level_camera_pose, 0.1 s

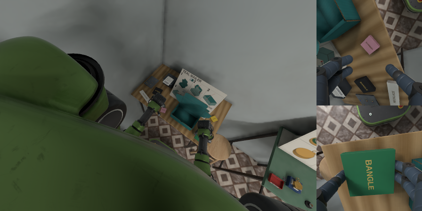R 365 930 129, 0 100 0, -75 0 66, 79, tips 0 -47 145, 12 49 147, -12 49 147. L 8 844 369, 30 91 29, -89 37 -27, 60, tips 0 39 146, 12 -38 147, -12 -38 147. Base. Camera 974, 0 91 42, 100 0 0
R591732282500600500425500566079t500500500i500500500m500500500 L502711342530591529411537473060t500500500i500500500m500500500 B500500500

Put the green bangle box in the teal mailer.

R588719287500600503424498565065t500513499i500488500m500488500 L502711342530591529411537473046t500493499i500506499m500506499
